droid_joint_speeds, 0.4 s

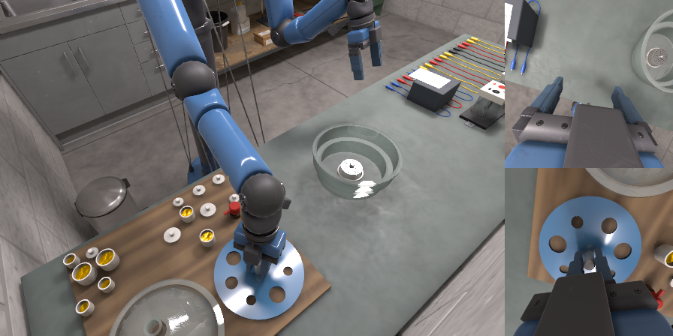R joints 18 42 46 -7 -82 52, 653 -429 40, 6 -15 -99, -93 -36 0, 25. L joints -1 8 126 0 -111 1, 508 209 184, 39 0 -92, 0 -100 0, 94. Torso joints 747. Base. Camera 850 -601 663, -49 44 -75, 71 70 -5

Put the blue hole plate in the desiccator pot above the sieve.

[0.00, -0.02, 0.07, 0.00, -0.05, -0.01, 0.91, 0.00, 0.00, 0.00, 0.00, 0.00, 0.00, 0.00, 0.000, 0.000, 0.000, 0.000]
